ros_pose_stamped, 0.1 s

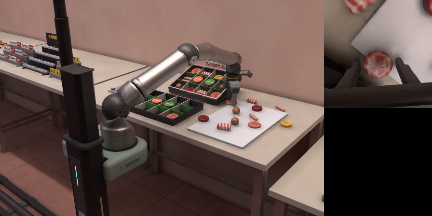R 715 -118 26, 0 0 -100, -64 -77 0, 68. Base. Camera -831 -1109 762, 66 64 -39, 69 -72 -3
pose: {position: {x: 0.7147, y: -0.1183, z: 0.0265}, orientation: {x: -0.940, y: 0.342, z: 0.000, w: 0.000}}
gripper: {position: 0.0684}
base: {forward: 0.0000, left: 0.0000, turn_left: 0.000}

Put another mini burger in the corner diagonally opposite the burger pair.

gripper: {position: 0.0654}
